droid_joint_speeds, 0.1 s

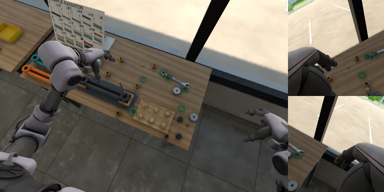R joints 4 39 133 41 -88 32, 455 -318 320, -1 21 -98, 100 2 0, 95, tips 15 -8 124, 25 101 125, 5 102 125, -11 40 66, -27 38 60. L joints 6 36 136 38 -93 33, 450 311 336, 0 -20 -98, -100 0 0, 96, tips 15 12 123, 26 -105 124, 5 -106 125, -16 -106 122, -40 -102 103. Torso joints 602. Base. Head 23 69. Camera 211 22 869, 33 14 -93, 40 -92 0

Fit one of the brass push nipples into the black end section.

[-0.23, 0.12, -0.59, 0.32, 0.78, -0.46, 0.20, 0.000, 0.035, -0.005, -0.003, -0.026, -0.005, 0.000, -0.036, 0.000, 0.000, 0.000, 0.000, 0.000, 0.000, 0.000, -0.01, 0.02, 0.00, 0.01, 0.01, 0.01, 0.00, 0.000, 0.000, 0.000, 0.000, 0.000, 0.000, 0.000, 0.000, 0.000, 0.000, 0.000, 0.000, 0.000, 0.000, 0.000, 0.000, 0.000, 0.000, 0.00, 0.00, 0.00]
